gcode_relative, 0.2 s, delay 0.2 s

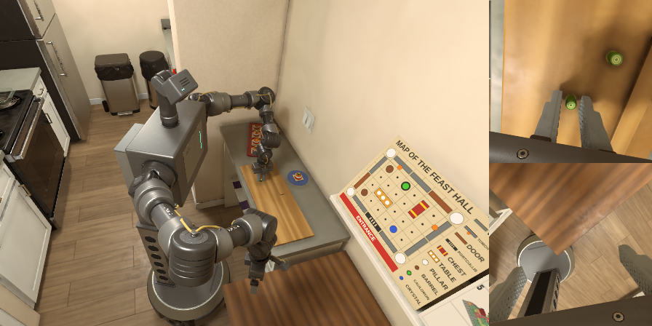R 457 -349 261, 0 0 -100, 0 -100 0, 110. L 392 319 35, 0 0 -100, 89 46 0, 21. Base. Camera 461 -805 1217, -11 72 -69, 98 19 4

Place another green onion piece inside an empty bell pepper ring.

T2 G91 G1 X0.0 Y0.0 Z0.0 A0.0 B0.0 C0.0 S14.3
